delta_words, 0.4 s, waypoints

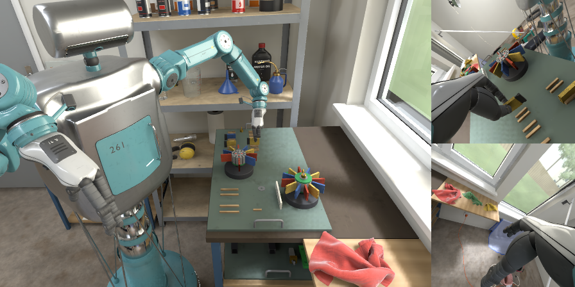R -224 323 340, 0 100 0, 81 0 -58, 96, tips 15 -12 123, 21 106 124, 4 106 125. L 148 658 1106, 0 100 0, 9 0 100, 0, tips 15 -40 124, 17 -56 125, 7 -44 66. Base. Camera 1541, -3 52 85, 100 6 0

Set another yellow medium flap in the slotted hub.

R right 0 L left 24 up 58 near 81 tipnear 1 cw 22 open 1t501492497i501508497m500499497 B500500500
